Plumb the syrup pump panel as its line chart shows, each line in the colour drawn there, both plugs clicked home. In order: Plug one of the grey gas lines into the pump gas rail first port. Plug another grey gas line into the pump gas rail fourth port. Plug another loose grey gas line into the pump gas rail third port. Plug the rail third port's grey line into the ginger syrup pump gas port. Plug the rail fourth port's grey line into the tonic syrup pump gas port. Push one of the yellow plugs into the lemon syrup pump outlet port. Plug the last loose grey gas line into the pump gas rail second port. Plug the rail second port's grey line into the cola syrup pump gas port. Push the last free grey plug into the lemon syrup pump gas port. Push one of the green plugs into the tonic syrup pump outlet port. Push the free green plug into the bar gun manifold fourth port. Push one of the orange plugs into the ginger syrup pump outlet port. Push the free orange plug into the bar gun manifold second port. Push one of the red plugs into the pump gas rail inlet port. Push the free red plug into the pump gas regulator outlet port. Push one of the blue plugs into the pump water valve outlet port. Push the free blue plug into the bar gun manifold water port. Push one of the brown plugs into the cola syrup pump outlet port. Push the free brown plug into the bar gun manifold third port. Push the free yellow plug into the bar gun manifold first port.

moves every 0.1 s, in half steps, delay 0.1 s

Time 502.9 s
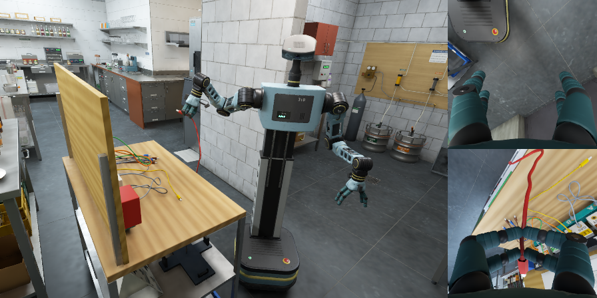C523 R453592574465593494484488402000t519494608i519507609m481509609r481491609e506587628 L674675515500600500600500495112t519566631i519434631m481434631r481566631e671620591

hold
hold
hold
hold
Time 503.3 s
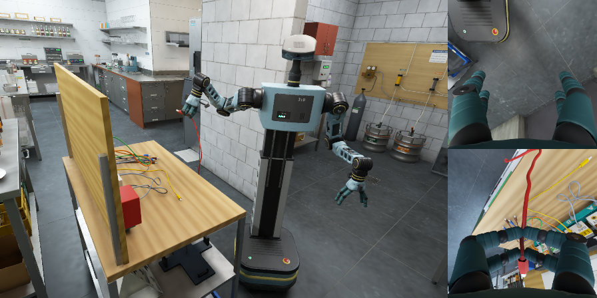C523 R453592574465593494484488402000t519494608i519507609m481509609r481491609e506587628 L674675515500600500600500495112t519566631i519434631m481434631r481566631e671620591

hold
hold
R502492500e500492500 L500492500e500492500
R502478500e500478500 L500478500e500478500
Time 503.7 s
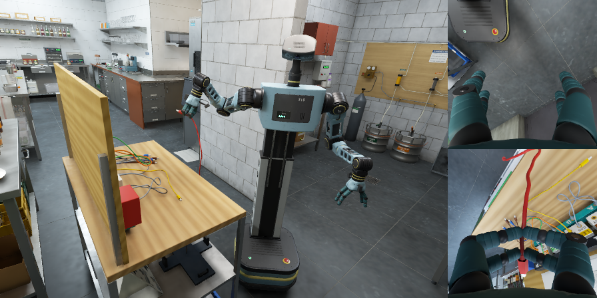C523 R453592574465593494484488402000t519494608i519507609m481509609r481491609e506587628 L674675515500600500600500495112t519566631i519434631m481434631r481566631e671620591

R500460498e498462500 L502462500e500462500
R500444498e494448499 L502446500e502450500
R500434498e492442498 L502436499e502446499
R502436500e494442499 L500436498e502444499
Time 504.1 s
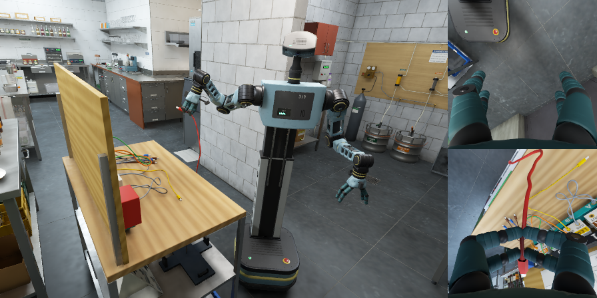C523 R453587574465593494484488402000t519494608i519507609m481509609r481491609e505582628 L674670515500600500600500495112t519566631i519434631m481434631r481566631e671615591

R502438500e496442499 L500440498e500446498
R502444500e500446500 L500444500e500446500
R502446499e500446500 L500448500e500446500
R500448498e500446500 L500448500e500446500
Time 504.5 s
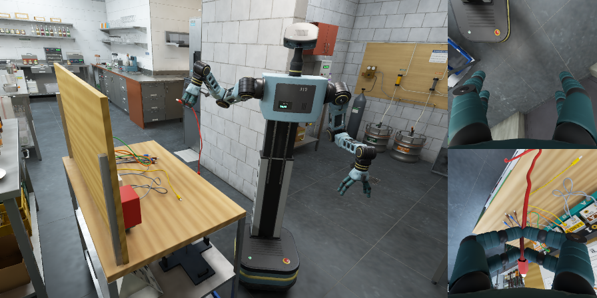C523 R453576575465593494484488402000t519494608i519507609m481509609r481491609e505572628 L674659515500600500600500495112t519566631i519434631m481434631r481566631e671606591

R500446498e500446500 L500448500e500446500
R500446500e500446500 L502448500e500446500
R502450500e504448501 L502452500e498446500
R502462500e510454502 L502462499e498448500
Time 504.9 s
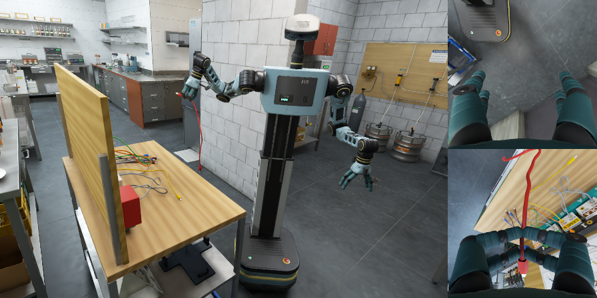C523 R453568574465593494484488402000t519494608i519507609m481509609r481491609e504563628 L674650515500600500600500495112t519566631i519434631m481434631r481566631e671597591

R502476499
hold
L500498500
hold
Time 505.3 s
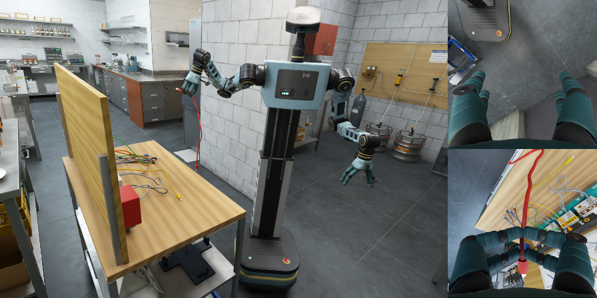C523 R453563574465593494484488402000t519494608i519507609m481509609r481491609e506558628 L674646515500600500600500495112t519566631i519434631m481434631r481566631e671591591

hold
hold
hold
hold
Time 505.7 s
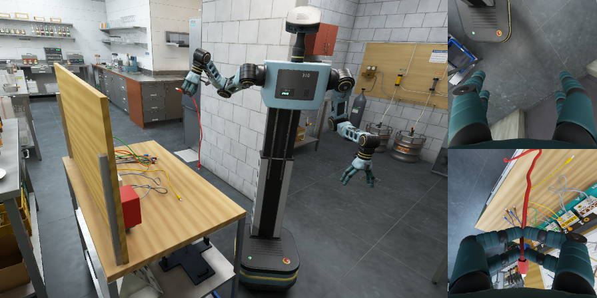C523 R453563574465593494484488402000t519494608i519507609m481509609r481491609e506558628 L674645515500600500600500495112t519566631i519434631m481434631r481566631e671591591

hold
hold
B506500500
B516499500
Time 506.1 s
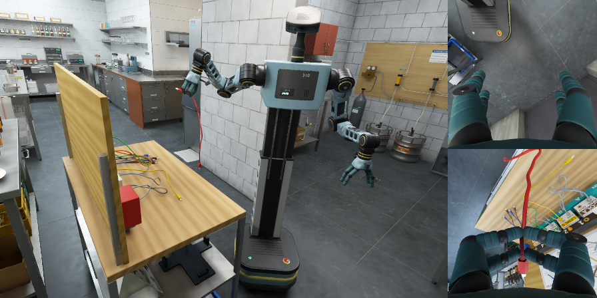C523 R453563574465593494484488402000t519494608i519507609m481509609r481491609e506558628 L674645515500600500600500495112t519566631i519434631m481434631r481566631e671591591

B529498500
B540498500
B550498500
B557498500
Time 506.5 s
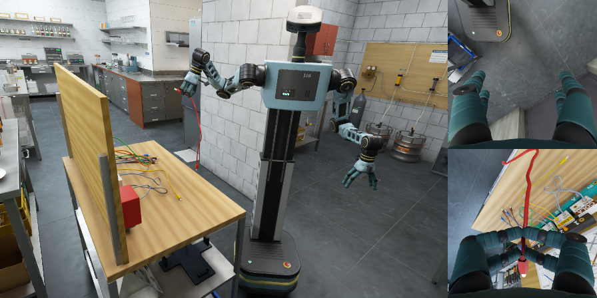C523 R452563565465593494484487402000t519494608i519507609m481509609r481491609e504557617 L673645505500600500600500495112t519566631i519434631m481434631r481566631e670591579

B561497500
B561497500
R501500504 B558497500
B553498500
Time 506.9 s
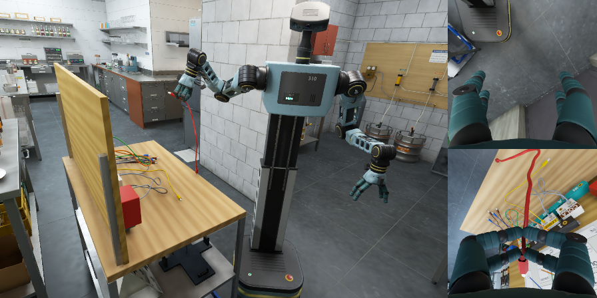C523 R450563539465593494484488402000t519494608i519507609m481509609r481491609e502558593 L671646479500600500600500495112t519566631i519434631m481434631r481566631e667591555

B545498500
B535498500
B523499500
B511500500
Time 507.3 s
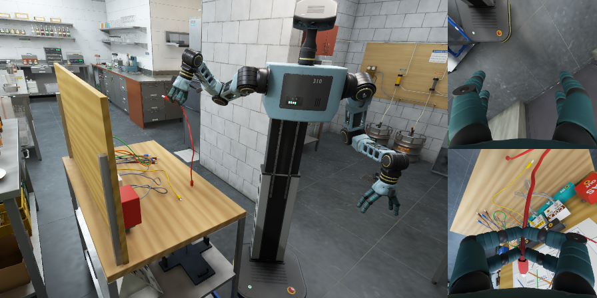C523 R448563518465593495484488402000t519494608i519507609m481509609r481491609e500558574 L669646459500600501600500495112t519566631i519434631m481434631r481566631e665591536

hold
hold
hold
hold
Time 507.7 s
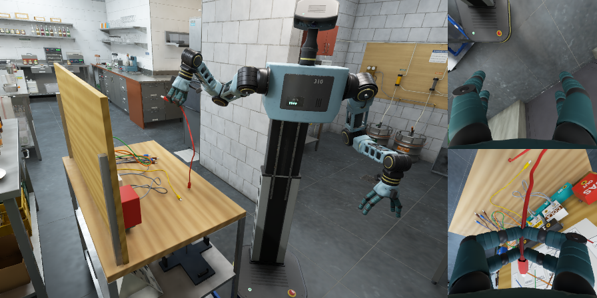C523 R448563518465593494484488402000t519494608i519507609m481509609r481491609e501558571 L669645458500600500600500495112t519566631i519434631m481434631r481566631e665591534

hold
hold
hold
hold
